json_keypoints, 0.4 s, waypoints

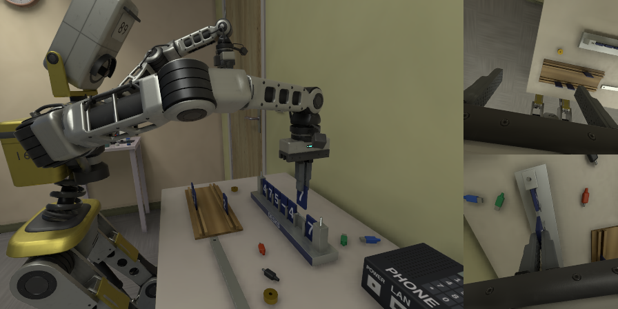R 582 -255 154, 0 0 -100, -100 -3 0, 5. L 510 211 411, 0 0 -100, 0 -100 0, 110. Base. Camera 278 -754 392, 23 94 -26, 97 -25 -4
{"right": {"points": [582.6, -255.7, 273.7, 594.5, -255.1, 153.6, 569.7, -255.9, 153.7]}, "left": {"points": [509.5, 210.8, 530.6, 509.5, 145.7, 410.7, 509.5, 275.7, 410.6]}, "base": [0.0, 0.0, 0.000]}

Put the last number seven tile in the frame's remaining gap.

{"right": {"points": [583.0, -253.9, 259.7, 592.6, -253.1, 139.6, 572.6, -253.9, 139.7]}, "left": {"points": [509.5, 210.1, 530.6, 509.6, 145.0, 410.7, 509.6, 275.0, 410.6]}, "base": [-0.3, 0.0, 0.000]}
